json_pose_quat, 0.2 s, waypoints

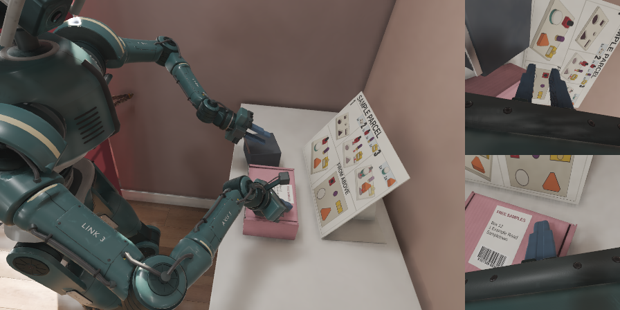R 591 -35 99, 70 33 -64, 43 -90 0, 0. L 550 226 138, 90 -8 -42, 42 -3 91, 22. Base. Camera 390 -603 764, 5 76 -65, 100 -3 5
{"right": {"position": [0.591, -0.035, 0.099], "rotation": [0.092, -0.883, -0.198, -0.415], "gripper": 0.000}, "left": {"position": [0.550, 0.226, 0.138], "rotation": [0.398, 0.621, 0.571, 0.361], "gripper": 0.022}, "base": [0.000, 0.000, 0.000]}

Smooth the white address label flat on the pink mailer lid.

{"right": {"position": [0.596, -0.002, 0.099]}, "left": {"position": [0.574, 0.271, 0.140], "rotation": [0.387, 0.628, 0.575, 0.354]}}
